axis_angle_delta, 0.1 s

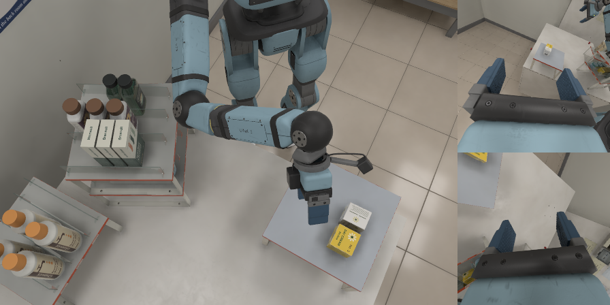R 771 -201 544, 61 -10 -79, 78 -10 62, 75. L 363 482 579, 84 -50 -19, -50 -86 8, 94. Camera 912 -374 1296, -38 5 -92, 27 96 -6

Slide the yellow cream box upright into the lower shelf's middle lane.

right position: 0.1 1.0 -4.0; rotation: 0.85 0.40 -0.35 9.9
